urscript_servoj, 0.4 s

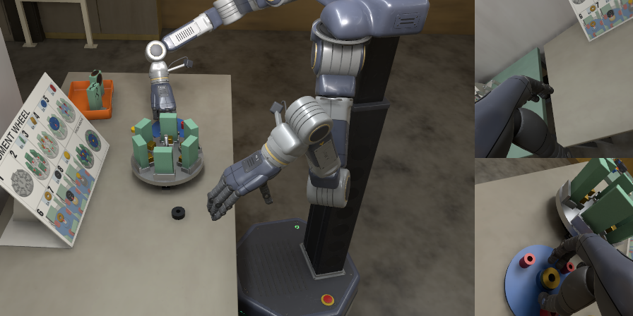R joints 62 57 -101 73 99 -66 -89, 427 -223 27, 0 0 -100, -6 100 0, 45, tips 15 17 124, 23 78 126, 6 77 125, -10 40 66, -21 40 59. L joints 75 32 -21 120 46 -115 -22, 341 419 274, 0 0 -100, -100 0 0, 96, tips 15 12 123, 21 -106 124, 4 -106 125, -13 -107 122, -28 -104 102. Torso joints 662. Base. Camera 527 1099 987, -19 -74 -64, -98 22 4
servoj([1.0872, 0.9939, -1.7661, 1.2670, 1.7359, -1.1568, -1.5610]) # right
rq_move(134) # right
set_thumb([0.015, 0.017, 0.124]) # right
set_index([0.023, 0.078, 0.126]) # right
set_middle([0.006, 0.077, 0.125]) # right
set_ring([-0.010, 0.040, 0.066]) # right
set_little([-0.021, 0.040, 0.059]) # right
servoj([1.3096, 0.5553, -0.3610, 2.0878, 0.8022, -2.0152, -0.3805]) # left
rq_move(0) # left
set_thumb([0.015, 0.012, 0.123]) # left
set_index([0.021, -0.106, 0.124]) # left
set_middle([0.004, -0.106, 0.125]) # left
set_ring([-0.013, -0.107, 0.122]) # left
set_little([-0.028, -0.104, 0.102]) # left
set_torso([0.662])
set_base([0.000, 0.000, 0.0000])

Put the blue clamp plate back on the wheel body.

servoj([1.0841, 0.9818, -1.7679, 1.2525, 1.7293, -1.1494, -1.5709]) # right
rq_move(149) # right
set_thumb([0.015, 0.021, 0.124]) # right
set_index([0.023, 0.072, 0.126]) # right
set_middle([0.006, 0.073, 0.125]) # right
set_ring([-0.010, 0.040, 0.065]) # right
set_base([0.000, 0.000, -0.0001])
